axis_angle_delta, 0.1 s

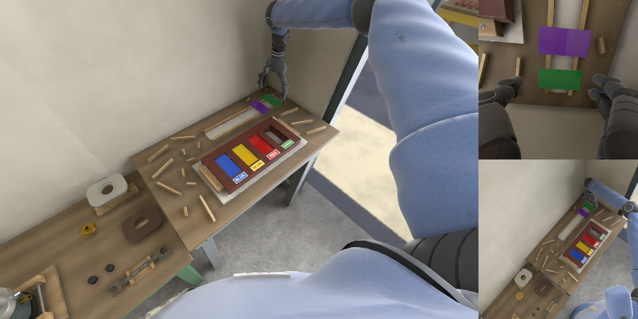R 1005 -403 95, -1 1 -100, 89 46 -1, 128, tips 0 -76 176, 15 74 178, -15 74 178. Base. Head -13 53. Camera 132 -23 743, 58 -13 -80, -23 -97 0

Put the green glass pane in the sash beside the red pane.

position: 1.8 -0.8 -0.8; rotation: -0.68 -0.74 0.00 0.8; index: 0.0 0.0 0.0; middle: 0.0 0.0 0.0
base: 0.0 0.0 0.0
head: 0.0 -0.1
